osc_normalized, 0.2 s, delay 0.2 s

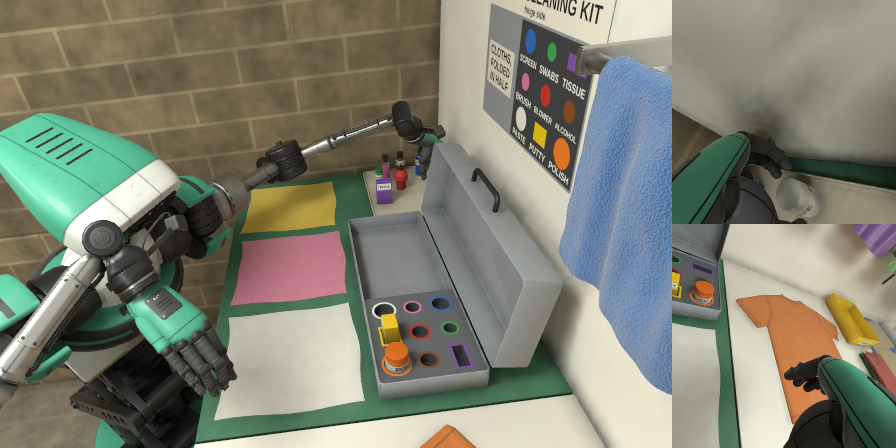R 488 -92 173, 0 0 -100, 100 0 0, 96, tips 15 -12 123, 21 106 124, 4 106 125, -13 107 122, -28 104 102. L 456 785 66, 0 0 -100, -19 -98 0, 51, tips 15 -13 125, 24 -80 125, 6 -80 126, -10 -40 66, -22 -39 60. Base. Camera 967 -340 707, -52 66 -55, 82 56 -10

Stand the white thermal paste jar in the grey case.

[0.000, 0.000, 0.000, 0.000, 0.000, 0.000, -1.00, 0.000, 0.000, 0.000, 0.000, 0.000, 0.000, 0.000, 0.000, 0.000, 0.000, 0.000, 0.000, 0.000, 0.000, 0.000, -0.001, 0.002, -0.002, 0.000, 0.000, 0.000, -0.04, 0.000, -0.009, 0.000, -0.003, 0.010, 0.000, 0.000, 0.009, 0.000, 0.000, 0.000, 0.000, 0.000, 0.000, 0.000, 0.000, 0.000, 0.000]
